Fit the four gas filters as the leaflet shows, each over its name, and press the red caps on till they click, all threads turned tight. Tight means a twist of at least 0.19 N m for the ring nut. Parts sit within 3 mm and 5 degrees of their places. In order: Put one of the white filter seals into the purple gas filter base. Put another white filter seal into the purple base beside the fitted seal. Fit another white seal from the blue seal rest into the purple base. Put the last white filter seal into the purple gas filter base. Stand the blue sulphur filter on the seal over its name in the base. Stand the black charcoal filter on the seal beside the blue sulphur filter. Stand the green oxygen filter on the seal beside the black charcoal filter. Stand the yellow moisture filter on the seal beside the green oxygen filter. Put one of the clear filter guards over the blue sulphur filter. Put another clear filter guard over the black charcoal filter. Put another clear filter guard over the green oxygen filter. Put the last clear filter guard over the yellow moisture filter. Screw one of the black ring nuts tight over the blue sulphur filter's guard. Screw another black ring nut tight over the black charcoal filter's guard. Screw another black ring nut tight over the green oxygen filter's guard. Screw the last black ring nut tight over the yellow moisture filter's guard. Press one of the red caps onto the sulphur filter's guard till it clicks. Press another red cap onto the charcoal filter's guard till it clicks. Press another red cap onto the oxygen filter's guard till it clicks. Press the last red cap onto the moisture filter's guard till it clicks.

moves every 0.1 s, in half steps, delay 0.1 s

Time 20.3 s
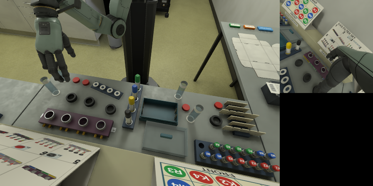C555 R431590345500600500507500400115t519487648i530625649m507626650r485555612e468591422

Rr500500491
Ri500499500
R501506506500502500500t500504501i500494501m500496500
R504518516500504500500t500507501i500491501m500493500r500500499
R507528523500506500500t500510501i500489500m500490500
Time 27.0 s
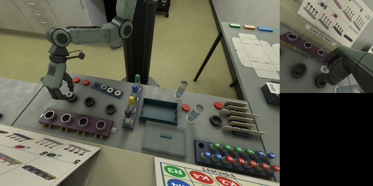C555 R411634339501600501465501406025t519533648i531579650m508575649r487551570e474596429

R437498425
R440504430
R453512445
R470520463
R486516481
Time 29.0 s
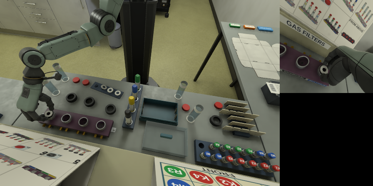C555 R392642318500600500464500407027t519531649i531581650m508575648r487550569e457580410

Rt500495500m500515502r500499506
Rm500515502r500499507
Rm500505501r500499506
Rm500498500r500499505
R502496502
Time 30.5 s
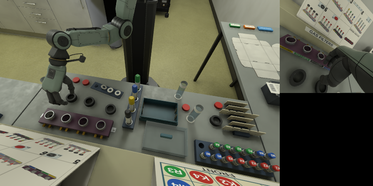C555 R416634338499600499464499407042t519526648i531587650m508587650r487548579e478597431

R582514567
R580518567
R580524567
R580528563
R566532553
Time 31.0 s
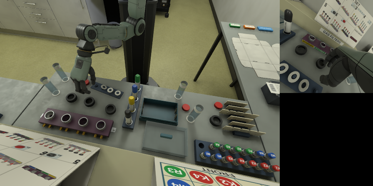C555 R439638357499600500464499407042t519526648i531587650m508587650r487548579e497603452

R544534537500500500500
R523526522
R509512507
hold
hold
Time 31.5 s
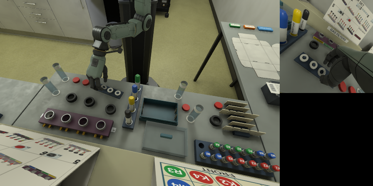C555 R450645366499600499464499407042t519526648i531587650m508587650r487548579e506603464

hold
hold
R506492497
R515484492
R534486482
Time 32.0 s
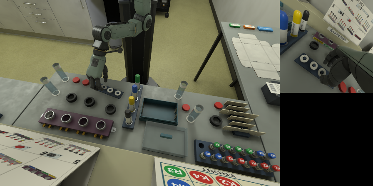C555 R450643365499600500464499407042t519526648i531587650m508587650r487548579e506603464

R548496476500500498500
R540508481
R525514487
R511510495
R504504500
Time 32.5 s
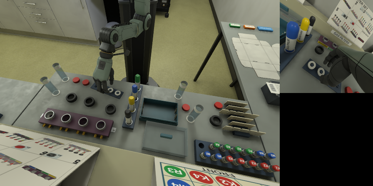C555 R460644360500600500464500407042t519526648i531587650m508587650r487548579e506603465

R500500500
hold
hold
R500510500
R500522500502500500500
R502526500
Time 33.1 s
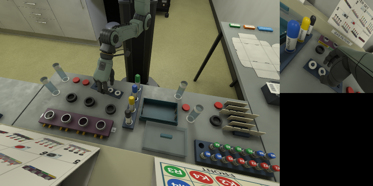C555 R460646360500600500464500407042t519526648i531587650m508587650r487548579e506603465

R502522500
R500516500
R500510500
hold
hold
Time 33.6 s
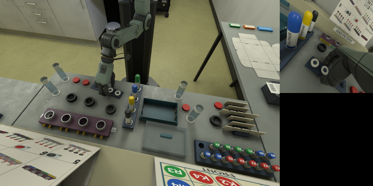C555 R460650360500600501464501407042t519526648i531587650m508587650r487548579e506603465

Rt500501500i500498500m500498500
Rt500504500i500495500m500495500
hold
Rt500504500i500495500m500495500
Rt500504500i500495500m500501500
Ri500495500
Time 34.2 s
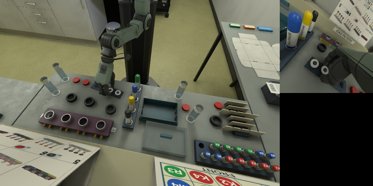C555 R460650360500600500464501407033t519530649i531581650m508583650r487548579e506603466

Rt500499500i500499500m500499500
Rt500503499i500498499m500496499r500500499
Rt501505499i499497499m500495499r500500496
hold
Rr500500496
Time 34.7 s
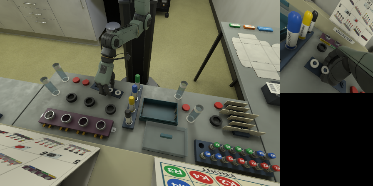C555 R460650360500600500464500407030t520531648i531580650m508580649r487548577e506603466

Rt500505499i500496499m500498499r500500497
Rm500498500r500500497
Rt500505499r500500497
Rr500501497
hold
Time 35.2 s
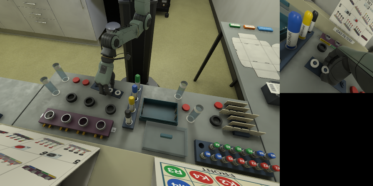C555 R460650360500600500464501407027t520532648i531579650m508579649r487548572e506603466

Ri499497499m500498499r500501498
Rr499501498
hold
R498498500
R498486498
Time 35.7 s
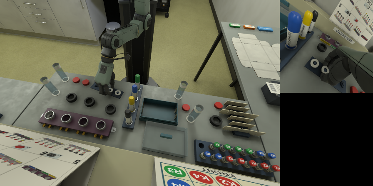C555 R460650360500600501464501407027t520532648i530578649m508578649r486550569e506603466

R493472493
R477462476
R459456458
R445460442
R438466433
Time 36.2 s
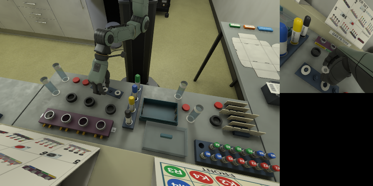C555 R453641354500600500464500407027t520532648i530578649m508578649r486550569e502604458

R434472431
R434476433
R434480431
R434484429
R432488429
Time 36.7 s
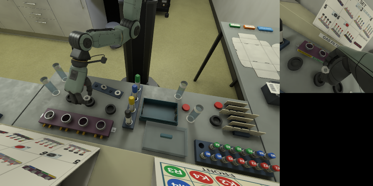C555 R435635334501600501464501407027t520532648i530578649m508578649r486550569e488600436

R432492431498500502500
R434498431
R438504435
R452512451
R468518469
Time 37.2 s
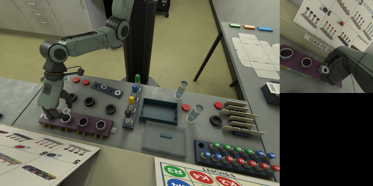C555 R417634316501600501465501406027t520532648i530578649m508578649r486550569e473590416

R486514487
hold
hold
R502500500
hold
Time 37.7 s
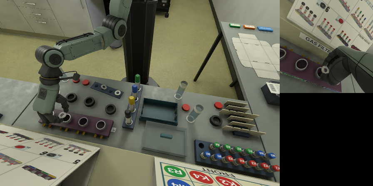C555 R414636313500600500464500407027t520532648i530578649m508578649r486550569e470587413

hold
R502512502
R506522501
R506526501
R502520500t500504499i500498500m500499500r500501500
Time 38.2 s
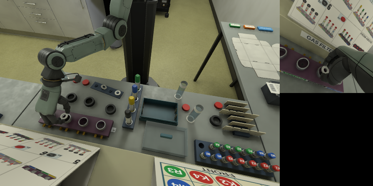C555 R415640313500600500464500407027t520532648i530578649m508578649r486550569e470588413

R500512500t500501500i500499500r500501500
Rt500499500i500501500m500501500r500499500
R500504502r500499500
Rt500499500i500501500m500502500
Rt500499500i500502500
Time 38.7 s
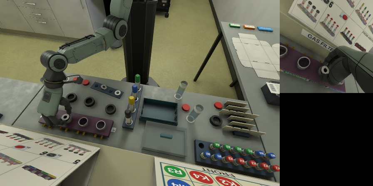C555 R415642313500600500464500407029t520531648i530579650m508579649r486550569e471588413

Rt500497500i500503500m500505501
Rt500496500i500505500m500508501r500499503
Rt500496500i500505500m500510502r500499507
Rm501510502
Rm500504501r501500507
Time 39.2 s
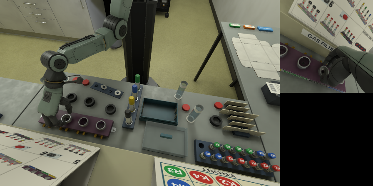C555 R415642313500600500464500407040t520527648i530585650m508587650r486549573e471588413

R500496500i500501500m500499500
R504480504r500500503
R515466512
R540466530
R564474547r500500501
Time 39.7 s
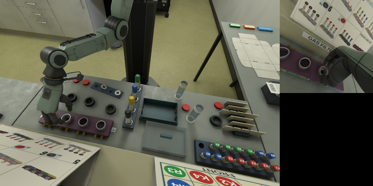C555 R417637315500600500464500407042t520526648i531586650m508587650r486549579e472589415

R577484558
R581492561
R581500561
R581506561
R581508561
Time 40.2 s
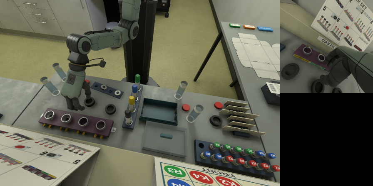C555 R439634331499600500464499407042t520526648i531586650m508587650r486549580e486599431

R581512561
R581516561
R579518559
R577524558
R573528554
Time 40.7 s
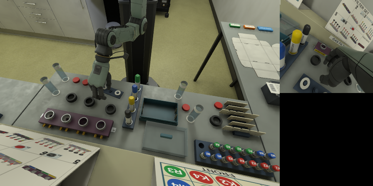C555 R461638348499600500464499407042t520526648i531586650m508587650r486549580e499603452

R553532540
R533530524
R515518510
R504506504
hold
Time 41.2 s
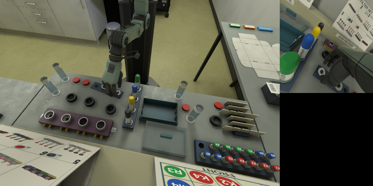C555 R471644356500600500464500407042t520526648i531586650m508587650r486549580e504603466

hold
hold
R500510500
R500522498
R500526498
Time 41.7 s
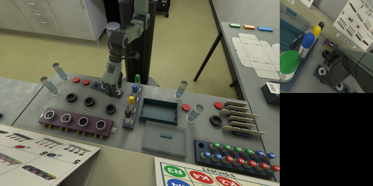C555 R471646356500600500464500407042t520526648i531586650m508587650r486549580e504603466

R500522500
R500516502498500500500
R500510502
hold
hold
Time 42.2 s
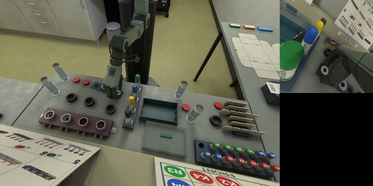C555 R471650356500600500464500407042t520526648i531586650m508587650r486549580e505603467

Rt500501500m500498500
Rt500504500i500496500m500495500
R500500500
Rt500504500m500495500
Rt500503500i500496500m500495500
Rt500503500i500496500m500495500
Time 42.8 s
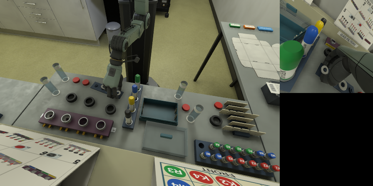C555 R471650356500600500464500407033t520530648i530582650m508582650r486549580e505603467

Rt500503500m500495500
Rt500504500i500496500m500495500
Rt500499500i500496500m501500500
Rt500502500i500500499m500499499
Rt500506498i500499499m500497498r500500497
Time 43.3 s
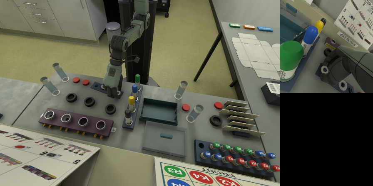C555 R471650356500600500464500407028t520530649i531578650m508577650r486549580e505603467

Rt500508499r500500496
Rm500497499
Ri499498500r500500497
Rr500500497
Rr500500497
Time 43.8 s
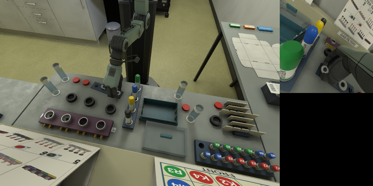C555 R471650356500600500464500407026t520533649i531579650m508577650r486549575e505603467

Rr500501497
R500498500r500501497
R498486498
R493470491r500501497
R478458470
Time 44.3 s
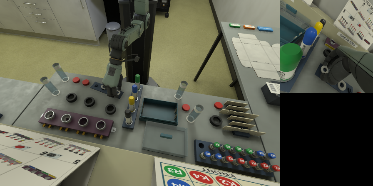C555 R471648355500600500464500407026t520533649i530579650m508577650r486550571e505603467

R460454448
R448458431
R443466424
R441472420
R439476420
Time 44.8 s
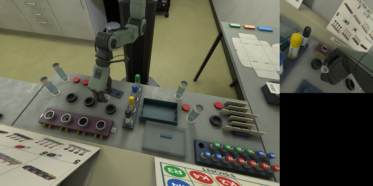C555 R458637339500600500465500406026t520533649i530579650m508577650r486551569e498603448

R439482420
R438486418
R438492418
R441498422
R455508441
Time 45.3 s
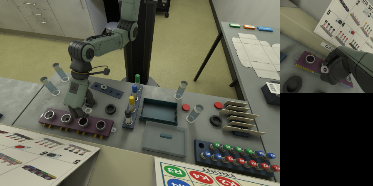C555 R441634316501600500465501406026t520533649i530579650m508577650r486551569e485596423

R472516463
R488514483
hold
R502500500
hold
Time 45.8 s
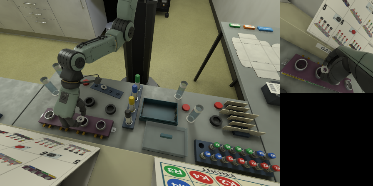C555 R436636309500600500464500407026t520533649i530579650m508577650r486551569e480592415

R502502500
R502512502
R502522504
R502526504
R502522502t500504499m500498500
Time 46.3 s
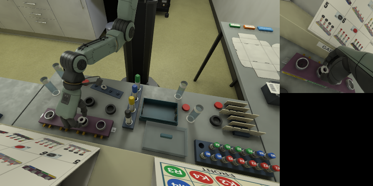C555 R436639309500600500464500407026t520533649i530579650m508577650r486551569e481592416

R500514500t500501500i500499500m500499500
R500506500t500499500i500501500m500500499
Rm500502500
Ri500502500
Rt500499500m500503501
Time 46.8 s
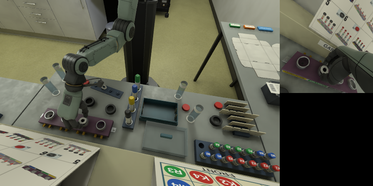C555 R436642309500600499464499407028t520531649i530580650m508577649r486551569e481592416

Rt500497500i500503500m500505501
Rt500494500i500507500m500511501r500499503
Ri500505500m500513501r500499506
R500498500m500512502r500499507
R500476504m500503501r500499507
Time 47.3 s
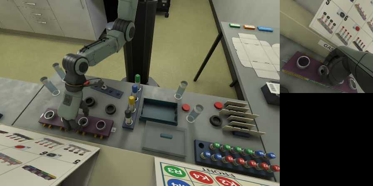C555 R436642309500600500464500407042t520526649i530586650m508588650r486550573e481593416

R502450514m500498500r500499505
R506428534
R509414547m500497500
R510410555r500500501
R511410559m500499500
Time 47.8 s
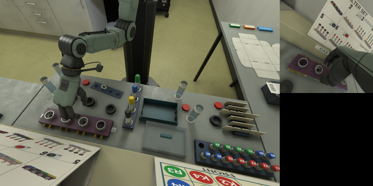C555 R438625317500600499464499407042t520525649i530586650m508587650r486548579e482594420

R511410561
R511418559
R509434547
R506454534
R502476518
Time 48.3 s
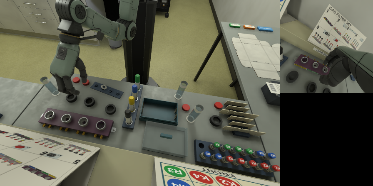C555 R441603332499600499464499407042t520525649i530586650m508586650r486548580e482596424

hold
R500500498
hold
hold
B501500505
